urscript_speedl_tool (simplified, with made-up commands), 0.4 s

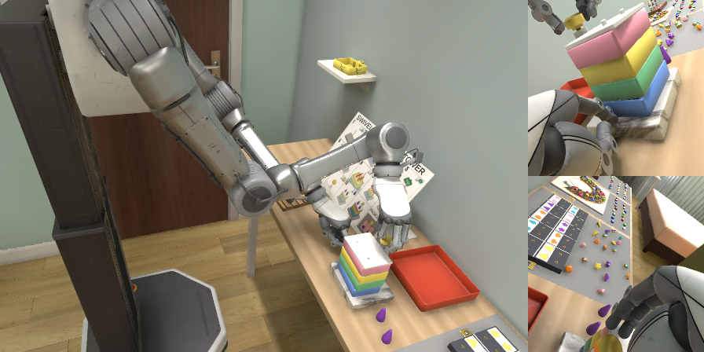R 331 580 586, 0 100 1, 7 1 -100, 41, tips 14 22 134, 25 79 136, 6 79 136, -11 43 70. L 242 734 687, 8 96 -26, -81 21 54, 0, tips 27 -85 102, 31 -119 131, 5 -44 71, -11 -41 63. Base. Camera 1550, 4 58 81, 100 -6 0

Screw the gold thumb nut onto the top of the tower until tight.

right: speedl(in_tool([0.001, 0.002, -0.086, 0.00, 0.00, 0.00]), a=5)
right: rq_move(157)
right: set_thumb([0.000, 0.000, 0.000])
right: set_index([0.000, 0.000, 0.000])
right: set_middle([0.000, -0.003, 0.000])
right: set_ring([0.000, 0.000, 0.000])
left: speedl(in_tool([0.000, 0.000, 0.000, 0.00, 0.00, 0.00]), a=5)
left: rq_move(255)
left: set_thumb([0.000, 0.000, 0.000])
left: set_index([0.000, 0.000, -0.003])
left: set_middle([0.000, 0.000, 0.000])
left: set_ring([0.000, 0.000, 0.000])
set_base([0.000, 0.000, 0.000])
